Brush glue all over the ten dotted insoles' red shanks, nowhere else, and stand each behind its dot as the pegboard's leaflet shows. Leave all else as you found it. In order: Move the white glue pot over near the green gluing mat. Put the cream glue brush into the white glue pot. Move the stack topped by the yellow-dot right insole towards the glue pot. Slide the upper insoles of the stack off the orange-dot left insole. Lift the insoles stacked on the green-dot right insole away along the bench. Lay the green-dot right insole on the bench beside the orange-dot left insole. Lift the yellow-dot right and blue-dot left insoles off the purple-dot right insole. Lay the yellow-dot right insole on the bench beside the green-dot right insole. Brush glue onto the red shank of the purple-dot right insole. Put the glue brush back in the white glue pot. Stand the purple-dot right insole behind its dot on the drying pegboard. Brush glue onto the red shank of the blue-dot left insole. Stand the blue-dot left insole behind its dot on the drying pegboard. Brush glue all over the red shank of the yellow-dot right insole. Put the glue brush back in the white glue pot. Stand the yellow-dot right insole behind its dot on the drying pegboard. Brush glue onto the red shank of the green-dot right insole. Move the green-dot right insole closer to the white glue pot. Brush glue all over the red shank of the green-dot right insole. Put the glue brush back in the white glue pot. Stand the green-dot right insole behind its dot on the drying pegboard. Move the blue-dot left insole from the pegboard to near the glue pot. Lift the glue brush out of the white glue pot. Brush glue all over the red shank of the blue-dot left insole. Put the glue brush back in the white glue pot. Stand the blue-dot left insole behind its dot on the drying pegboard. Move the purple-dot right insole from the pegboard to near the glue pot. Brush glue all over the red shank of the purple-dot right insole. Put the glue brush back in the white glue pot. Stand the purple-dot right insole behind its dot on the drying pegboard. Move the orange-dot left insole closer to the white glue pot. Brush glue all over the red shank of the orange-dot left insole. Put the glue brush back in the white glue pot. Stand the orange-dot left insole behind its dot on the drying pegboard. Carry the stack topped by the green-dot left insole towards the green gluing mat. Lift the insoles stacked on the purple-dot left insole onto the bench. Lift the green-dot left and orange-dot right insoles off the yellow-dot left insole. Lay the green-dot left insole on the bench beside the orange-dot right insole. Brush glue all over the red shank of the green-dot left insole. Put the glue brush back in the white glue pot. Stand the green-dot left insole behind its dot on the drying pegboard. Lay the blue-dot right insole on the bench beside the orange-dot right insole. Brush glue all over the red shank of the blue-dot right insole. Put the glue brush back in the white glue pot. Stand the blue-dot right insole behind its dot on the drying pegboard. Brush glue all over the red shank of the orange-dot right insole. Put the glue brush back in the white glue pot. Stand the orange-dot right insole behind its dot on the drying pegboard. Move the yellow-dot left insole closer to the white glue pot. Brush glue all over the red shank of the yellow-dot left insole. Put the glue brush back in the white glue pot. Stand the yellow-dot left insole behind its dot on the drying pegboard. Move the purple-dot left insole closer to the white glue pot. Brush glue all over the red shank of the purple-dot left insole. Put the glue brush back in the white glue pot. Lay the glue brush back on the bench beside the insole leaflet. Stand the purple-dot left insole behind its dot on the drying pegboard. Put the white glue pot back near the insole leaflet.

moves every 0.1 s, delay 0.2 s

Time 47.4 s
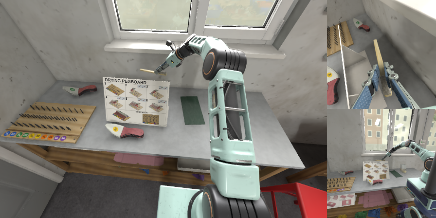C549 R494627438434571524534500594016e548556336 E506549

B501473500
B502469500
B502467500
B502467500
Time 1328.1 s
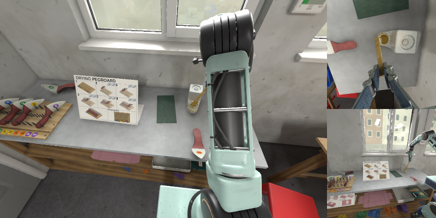C549 R570631402509599504491497600013e538532320 E506549

R514522470500502519500
R514523470500502519500
R514524470500502519500
R515526469499501519500
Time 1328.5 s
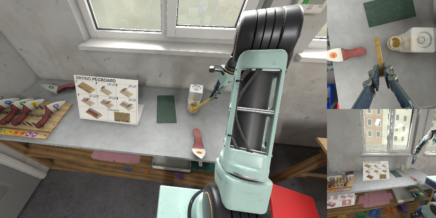C549 R576639390484599504495495600013e554530317 E506549

R515527470499501518500
R514530470499502518500
R514531470499502519500
R515532470499501519500
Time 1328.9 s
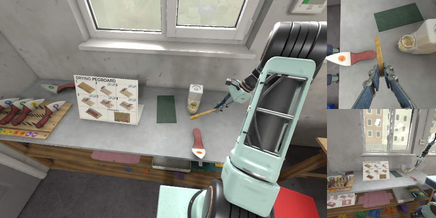C549 R583652375454589504499495600013e572536317 E506549

R515533470499501518500
R514535470499501518500e541550500
R513535471499501517500
R511529477499501514500
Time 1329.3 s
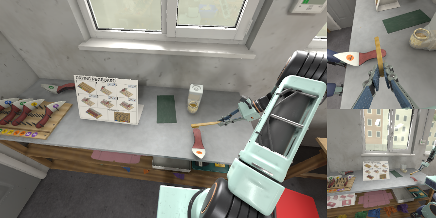C549 R589666362431572504503497600013e592553318 E506549

R507519485499501509500
R503510493
hold
R500500500
